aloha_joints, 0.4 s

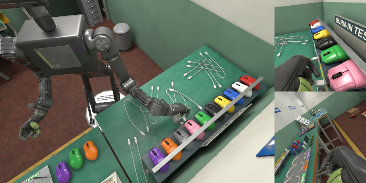R joints -24 15 -16 127 -56 -57 144, 408 -259 106, 92 16 -35, 17 -99 0, 10, tips 17 29 106, 18 65 108, 7 43 74, -10 40 66, -21 40 59. L joints 14 13 31 101 -39 -89 91, 383 603 105, 39 36 -85, 57 -82 -9, 13, tips 16 -28 106, 17 -68 108, 7 -44 69, -10 -41 61, -22 -40 56. Torso joints 460. Base. Camera 588 359 855, -48 0 -87, 9 99 -5
[0.244, 0.230, 0.546, 1.770, -0.676, -1.553, 1.591, 0.13, 0.016, -0.028, 0.106, 0.017, -0.068, 0.108, 0.007, -0.044, 0.069, -0.010, -0.041, 0.061, -0.022, -0.040, 0.056, -0.412, 0.267, -0.285, 2.223, -0.981, -1.000, 2.512, 0.10, 0.017, 0.029, 0.106, 0.018, 0.065, 0.108, 0.007, 0.043, 0.074, -0.010, 0.040, 0.066, -0.021, 0.040, 0.059, 0.460, 0.000, 0.000, 0.000]

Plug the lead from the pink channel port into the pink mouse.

[0.192, 0.211, 0.607, 1.837, -0.582, -1.537, 1.548, 0.14, 0.017, -0.028, 0.106, 0.017, -0.067, 0.108, 0.006, -0.044, 0.073, -0.010, -0.041, 0.065, -0.022, -0.040, 0.058, -0.412, 0.267, -0.285, 2.223, -0.981, -1.000, 2.512, 0.10, 0.017, 0.029, 0.106, 0.017, 0.065, 0.108, 0.007, 0.043, 0.074, -0.010, 0.040, 0.066, -0.021, 0.040, 0.059, 0.460, 0.000, 0.000, 0.000]
